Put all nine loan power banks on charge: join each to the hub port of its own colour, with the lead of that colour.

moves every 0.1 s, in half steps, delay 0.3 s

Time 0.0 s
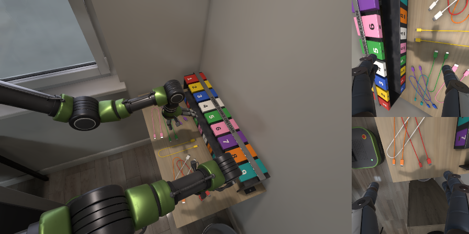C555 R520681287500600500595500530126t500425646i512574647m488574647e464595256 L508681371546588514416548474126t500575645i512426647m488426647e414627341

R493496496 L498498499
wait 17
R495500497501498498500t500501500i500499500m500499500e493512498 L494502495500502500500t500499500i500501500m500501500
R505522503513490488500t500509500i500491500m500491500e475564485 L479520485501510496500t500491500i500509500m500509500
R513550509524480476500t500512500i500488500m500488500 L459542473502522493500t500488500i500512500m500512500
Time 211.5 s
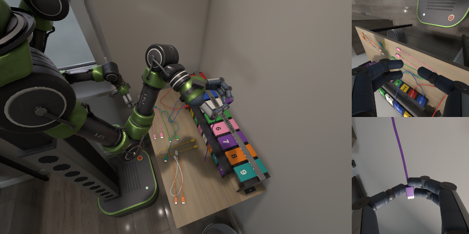C555 R540596328594531487520477595007t500484629i512503631m488513630e454645319 L437693404541582459472554579025t500522630i512480630m488479631e338626388

R503516426494518508500
R503524426493518511500
R509544431489518518500
R515566437485516527500
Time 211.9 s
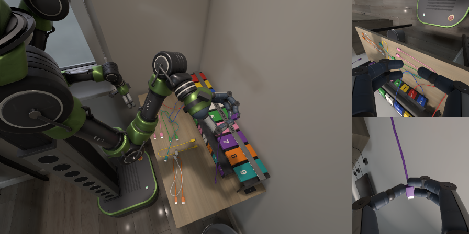C555 R542598315591534477531480593007t500484629i512503631m488513630e455646316 L437693404541582459472554579025t500522630i512480630m488479631e338626388

R515594458480510537500
R509614481478504544500
R501628498477498549500
R495632506477494550500
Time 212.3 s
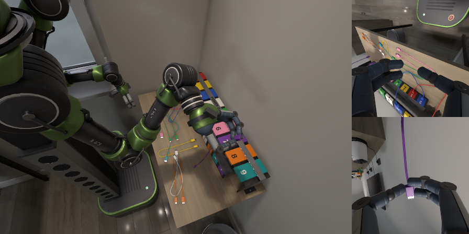C555 R544609304583544465542494591007t500484629i512503631m488513630e453647312 L437693404541582459472554579025t500522630i512480630m488479631e338626388

R493632511480490552500
R491632513486488550500
R491630513500486550500
R489630514515484550500
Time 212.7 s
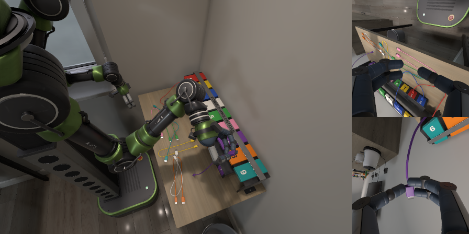C555 R543633304567562459537519591007t500484629i512503631m488513630e448648309 L437693404541582459472554579025t500522630i512480630m488479631e338626388

R489630512529486550500
R488630510540488551500
R488630510544490552500
R488630510544492552500
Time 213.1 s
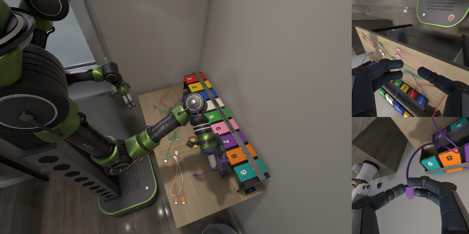C555 R542657307549581468522524595007t500484629i512503631m488513630e446648308 L437693404541582459472554579025t500522630i512480630m488479631e338626388

R489630512537494554500
R489630512528494552500
R489632514514484542500
R491632513506470527500
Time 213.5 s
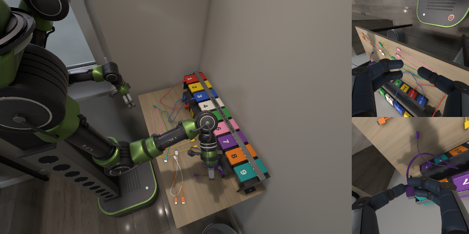C555 R539681309520598493513504599007t500484629i512503631m488513630e450648307 L437693404541582459472554579025t500522630i512480630m488479631e338626388

R501630516503458512500
R513622521504454501500
R532602524508460493500
R547580524510468491500
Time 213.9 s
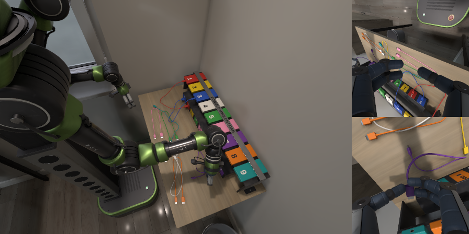C555 R538705312500600501497499600007t500484629i512503631m488513630e454647307 L437693404541582459471554579025t500522630i512480630m488479631e338626388

R552556520510476491500
R547538517507482494500
R530518510
R514506504501496498500
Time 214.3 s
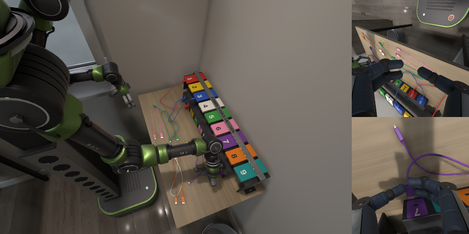C555 R545721316502600506476495597007t500484629i512503631m488513630e458646308 L437693404541582459472554579025t500522630i512480630m488479631e338626388

hold
hold
hold
hold
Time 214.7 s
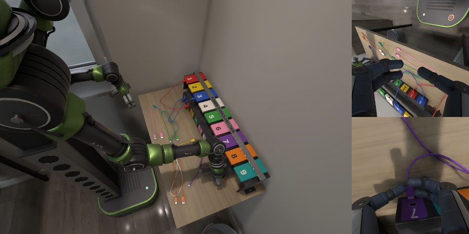C555 R549723317503600508472493596007t500484629i512503631m488513630e461645309 L437693404541582459471554579025t500522630i512480630m488479631e338626388

hold
hold
R503494503499496502500
R508490506498492507500
